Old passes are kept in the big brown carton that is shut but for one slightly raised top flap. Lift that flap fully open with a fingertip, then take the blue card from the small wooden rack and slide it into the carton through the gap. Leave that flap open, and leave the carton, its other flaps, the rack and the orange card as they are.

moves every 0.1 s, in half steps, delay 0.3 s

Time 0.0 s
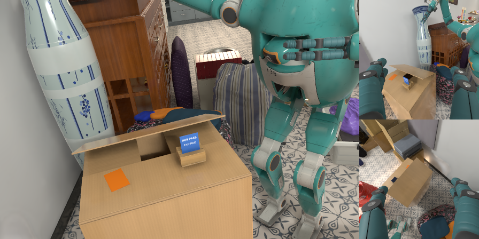C528 R468507503462573443420505560126t500425646i512574647m488574647e486520585 L562549404423507564564518575126t500575645i512426647m488426647e650598396

hold
L487512500499494491500
L469532498499482477500
L454550499499474464500
L444560498498468457500
L438562496497466453500
L437562498497466453500e484442459
L437564500497464453500e461444459
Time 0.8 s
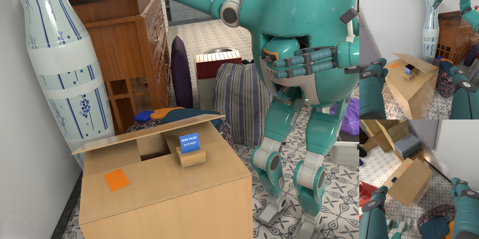C528 R468506503462573443420505560126t500425646i512574647m488574647e486520585 L552559404418528549552504585126t500575645i512426647m488426647e654592392

L435564497497464453500e439448461
L436564495497464453500e417456466
L434564497497464453500e396466476
L434564497496468456500
L435564497496472461500
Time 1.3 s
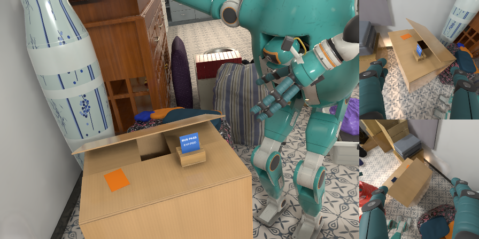C528 R468507503462573444420505560126t500425646i512574647m488574647e486520585 L535579402428566522520489597126t500575645i512426647m488426647e641578381

L434568497498480474500
L430574495499492489500
L432576507499498497500
L439574524
L454560542
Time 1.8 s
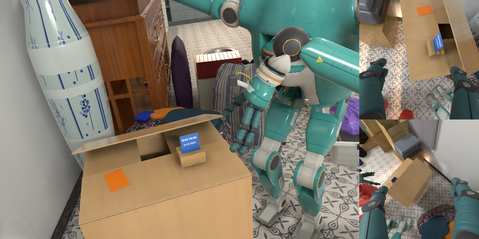C528 R468507503462573444420505560126t500425646i512574647m488574647e486520585 L517598401447585507495489599126t500575645i512426647m488426647e615577382

L472544552
L485528550
L492518542
L495510528
hold
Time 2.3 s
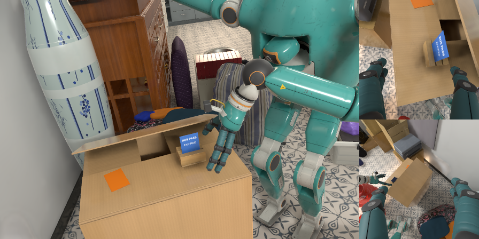C528 R468506503462573443420505560126t500425646i512574647m488574647e486520585 L506613411447585506495490599126t500575645i512426647m488426647e606585390

hold
hold
L501490504
L499478510
L497468516
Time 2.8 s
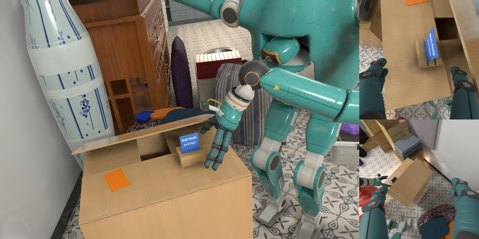C528 R468506503462573443420505560126t500425646i512574647m488574647e486520585 L505614415447584506495490599126t500575645i512426647m488426647e605587391

L496462518503498499500
L496456524e475476498
L494452530501496498500
L492446542501496498500
L490440554501496498500
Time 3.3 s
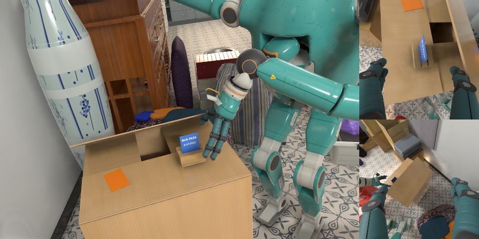C528 R468506503462573443420505560126t500425646i512574647m488574647e486520585 L505605419447585507494489599126t500574646i512426647m488426647e600583391

L486438567501496498500t500501499
L482442578501496498500t500502499
L480454586501496498500
L480466592501496498500
L478480596501496498500e437476550
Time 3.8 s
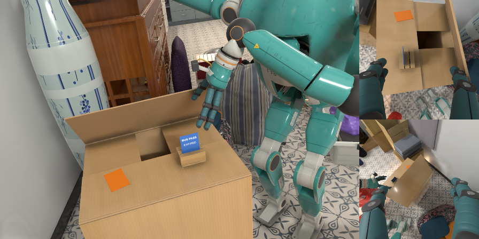C528 R468507503462573443420505560126t500425646i512574647m488574647e486520585 L501589435448585505490489599126t500574646i512426647m488426647e585575396

L476492597501498498500e442480554
L476502597501498498500e447488562
L478510598t500501500e452492566
L478514598500498500500
L476520595502498501500
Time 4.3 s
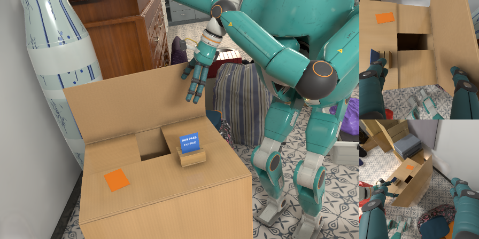C528 R468506503462573443420505560126t500425646i512574647m488574647e486520585 L495585461450586503487488598126t500575645i512426647m488426647e568570411

L477526587
L481530576
L487528559
L490524541
L496514520
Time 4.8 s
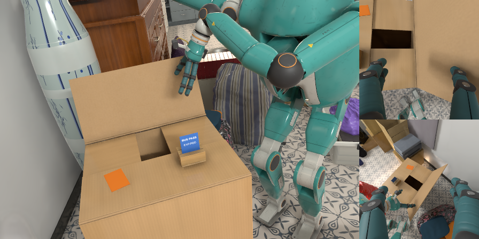C528 R468507503462573444420505560126t500425646i512574647m488574647e486520585 L489591486450587503485488598126t500575646i512426647m488426647e559570429

hold
L500500500
hold
L501498496t500496500i500504500m500504500e498492493
L504486480501498498500t500488500i500512500m500512500
L509472461t500488500i500512500m500512500
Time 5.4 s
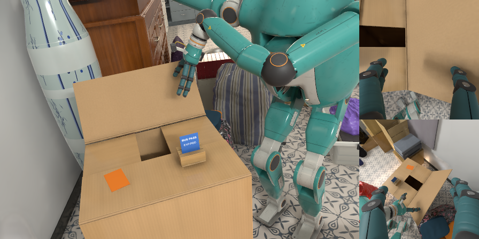C528 R468506503462573443420505560126t500425646i512574647m488574647e486520585 L487594491450586503485488598126t500576646i512426647m488426647e558571434

L514464439496498499500t500490500i500511500m500511500
L517466424494498498500t500493500i500511500m500511500
L519476413494496498500t500494500i500511500m500511500
L519490407495496496500t500494500i500511500m500511500e529496438
L517504406495496496500t500494500i500511500m500511500e536502438
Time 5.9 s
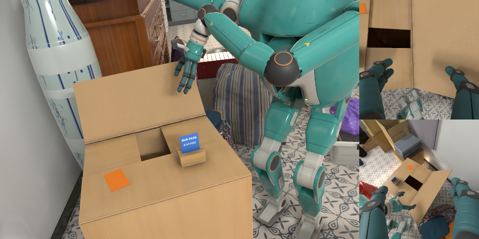C528 R468506503462573443420506560126t500425646i512574647m488574647e486520585 L490588481450587501484489598104t500562646i512441647m488441647e560568424

L517512406494496498500t500493500i500511500m500511500e539508441
L517518406494496498500t500492500i500511500m500511500e542512444
L517518406495496496500t500491500i500512500m500512500e545510448
L516518408494496498500t500491500i500512500m500512500e546508450
L517520411494496498500t500491500i500511500m500511500
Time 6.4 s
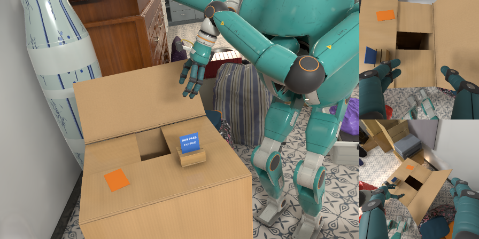C528 R468507503462573443420506560126t500425646i512574647m488574647e486520585 L495587455452588495480494598077t500552646i512458647m488458647e570570408

L516522415t500491500i500506500m500506500
L513520424496498499500t500489499i500504499m500504499
L512518439t500488499
L509514454t500497499i500504499m500504499
L504508476t500491498i500510498m500510498
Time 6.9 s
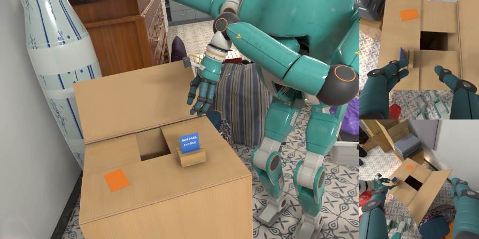C528 R468507503462573443420506560126t500425646i512574647m488574647e486520585 L499592433454588491478498597051t500540646i512472647m488472647e581572398

Lt500498500i500500501m500500501
Lt500490498i500504499m500504499
L500500500t500500501i500495501m500495501
L499504497t500498501i500503501m500503501
L492520491t500498501i500503501m500503501
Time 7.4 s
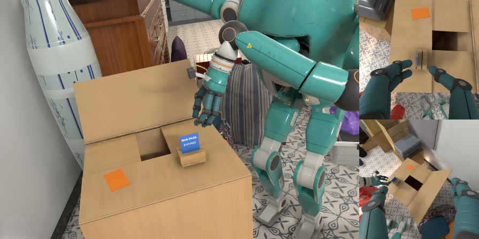C528 R468506503462573443420506560126t500425646i512574647m488574647e486520585 L501595422454588490477500597033t500527645i512477646m488477646e587573394

L486536485
L482544485498502499500t500496500i500504500m500504500
L479544489t500496500i500503500m500503500e503510505
L479538493t500499500e501508504
L482534496t500493498i500506498m500506498
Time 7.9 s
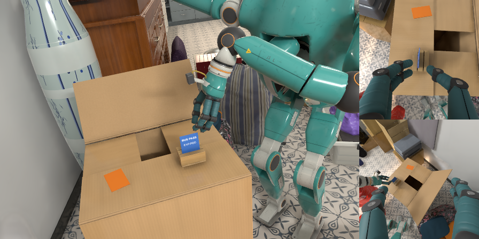C528 R468506503462573443420505560126t500425646i512574647m488574647e486520585 L500600420455589490477500597026t500523645i512480647m488480647e587575394

L486530497t500499500i500502500m500502500
L488522498t500494499i500505499m500505499
L494512498t500501501i500498501m500498501
hold
hold
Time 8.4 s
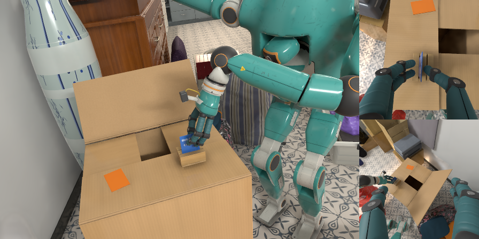C528 R468507503462573443420505560126t500425646i512574647m488574647e486520585 L495610418455589489478500597015t500517644i512485646m488485646e587578396

Lt500497500i500504500m500504500
Lt500496500i500505500m500505500
Lt500496500i500505500m500505500
Lt500496500i500505500m500505500
Lt500496500i500505500m500505500
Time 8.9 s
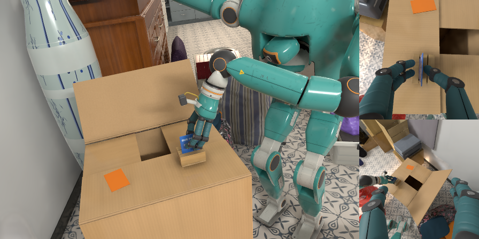C528 R468506503462573443420505560126t500425646i512574647m488574647e486520585 L494612418455588489478500597016t500517645i512484647m488484647e587579397

Lt500496501i500505500m500505500
Lt500496501i500505500m500505500
Lt500495500m500504500
Lt500497499i500502499m500502499
Lt500493496i500506497m500505497
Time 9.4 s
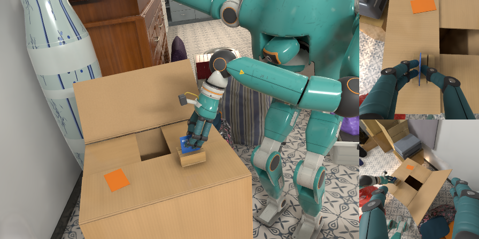C528 R468506503462573443420505560126t500425646i512574647m488574647e486520585 L494612418455588489478500597001t500510646i512493647m488493647e587579397

Lt500489494i500509495m500509495
Lt500488493i500510495m500510495
L500498500t500488494
L500484500
L500468500
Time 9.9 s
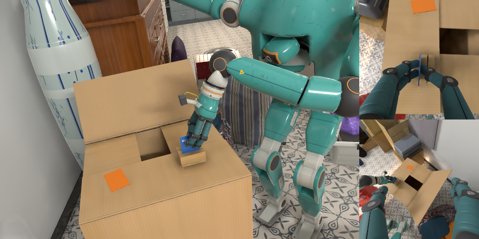C528 R468507503462573443420505560126t500425646i512574647m488574647e486520585 L494612418455588489478500597000t500508645i512494646m488494646e587579397

L500458500
L499452502
L489444513
L474446527499500502500
L452468547e451470532
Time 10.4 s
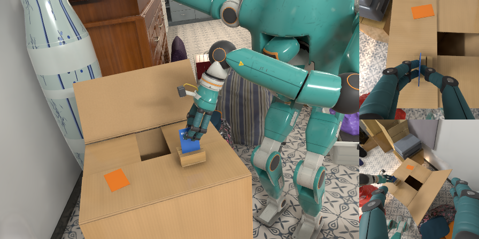C528 R468506503462573443420505560126t500425646i512574647m488574647e486520585 L494604418455588489478500597000t500508645i512495646m488494646e585576396

L437494563499500504500e442478548
L428506571499498504500e440486560
L428508571501498504500e441486569
L428506571e446482573
L430510569499498504500e449480576
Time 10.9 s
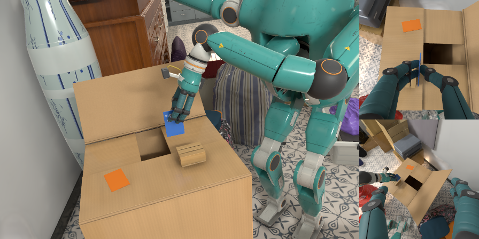C528 R468507503462573444420505560126t500425646i512574647m488574647e486520585 L482596430453588488477501597000t500508645i512495646m488494646e574569403

L439524562499498504500
L450534549
L469542530
L487542515
L495526503
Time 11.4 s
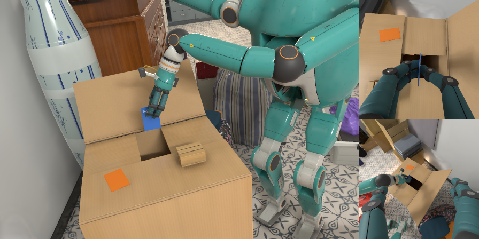C528 R468507503462573443420505560126t500425646i512574647m488574647e486520585 L463600448451586488476500597000t500508645i512495646m488494646e559564423

L498510499
hold
hold
L498526499
L494556498
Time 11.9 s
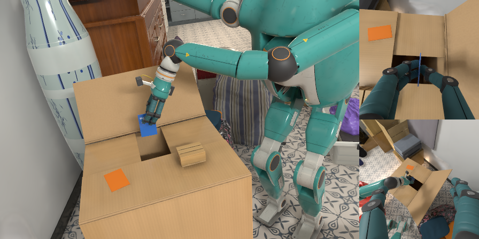C528 R468506503462573443420505560126t500425646i512574647m488574647e486520585 L460607451451586488476500597000t500508645i512495646m488494646e557566430

L494572498
L494578498
L496580499e504524518
L496576499499500502500
L496566499
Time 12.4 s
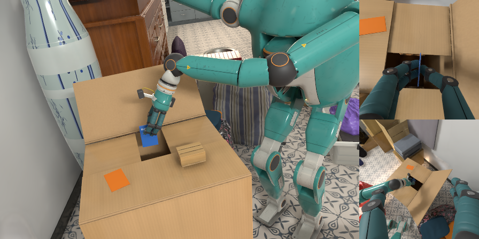C528 R468507503462573443420505560126t500425646i512574647m488574647e486520585 L459619451451586488476500597000t500508645i512495646m488494646e558571432

L498550499
L498526499
hold
hold
hold
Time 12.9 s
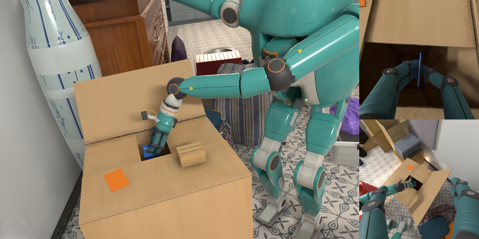C528 R468507503462573443420505560126t500425646i512574647m488574647e486520585 L458637450450586487476500597000t500508645i512495646m488494646e559577439

L500498500t500491496i500507497m500507497
L500496500t500497499i500502499m500502499
L500492500t500501500i500499500m500499500
L500488500t500502500i500498500m500498500
L506474502t500503500i500497500m500497500
L512458502t500504500i500496500m500496500
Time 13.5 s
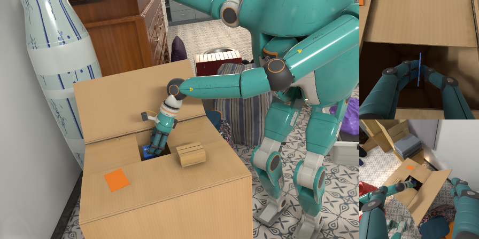C528 R468507503462573443420505560126t500425646i512574647m488574647e486520585 L458636450450586487476500597000t500509645i512493647m488493646e559576438

L518442502t500512500i500487500m500487500
L521428505t500519500i500480500m500480500e505482461
L528420505t500525500i500475500m500475500e503476459
L536418506t500524500i500474500m500474500
L542418506
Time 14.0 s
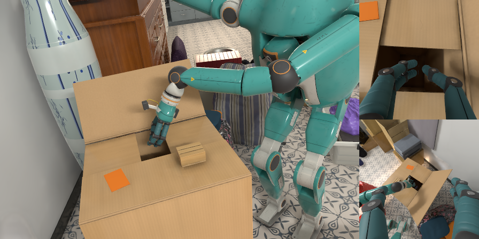C528 R468506503462573443420506560126t500425646i512574647m488574647e486520585 L462623451450586487476500597023t500521646i512482647m488482646e560575430

L545420505
L545426505
L543434504e505478472
L535446503e503478480
L525460502e500484487
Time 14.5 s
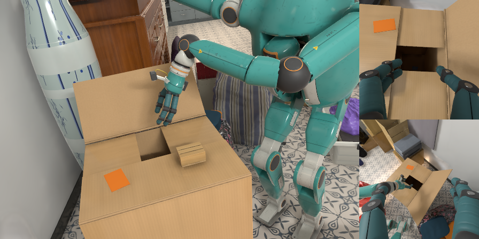C528 R468507503462573443420506560126t500425646i512574647m488574647e486520585 L473601452450585487476500597071t500545646i512456647m488456646e563570420

L514480503
hold
hold
hold
hold
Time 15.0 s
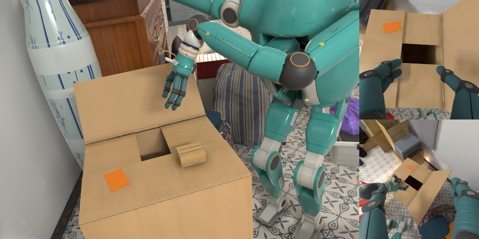C528 R468507503462573443420506560126t500425646i512574647m488574647e486520585 L479592453450586487476500597072t500545646i512456647m488456646e563567417

hold
hold
hold
hold
hold
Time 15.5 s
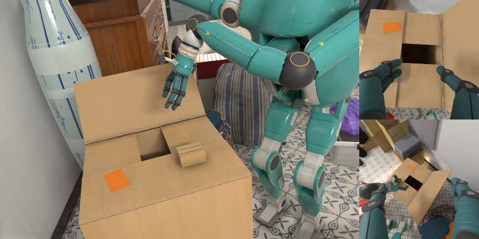C528 R468506503462573443420505560126t500425646i512574647m488574647e486520585 L479592453450586487476500597072t500545646i512456647m488456646e563567417

hold
hold
hold
hold
hold
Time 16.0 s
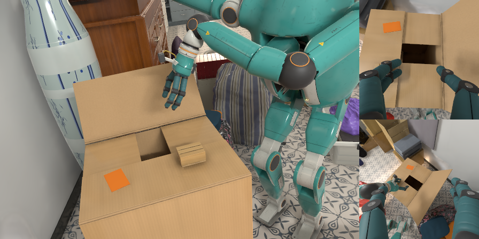C528 R468506503462573443420505560126t500425646i512574647m488574647e486520585 L479592453450586487476500597072t500545646i512456647m488456646e563567417

done
